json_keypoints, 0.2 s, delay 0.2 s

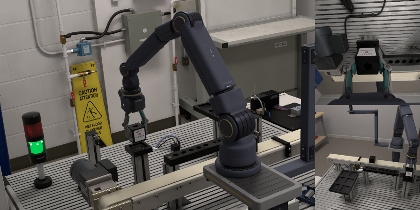R 515 128 1007, 0 0 -100, 0 -100 0, 50. Camera -974 801 1687, 84 -43 -34, -48 -87 -8
{"arm": {"points": [515.7, 128.3, 1126.9, 515.3, 163.3, 1006.9, 515.3, 93.1, 1006.9]}}

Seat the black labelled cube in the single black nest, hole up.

{"arm": {"points": [515.0, 127.6, 1121.9, 514.8, 158.1, 1002.0, 514.8, 97.4, 1001.9]}}
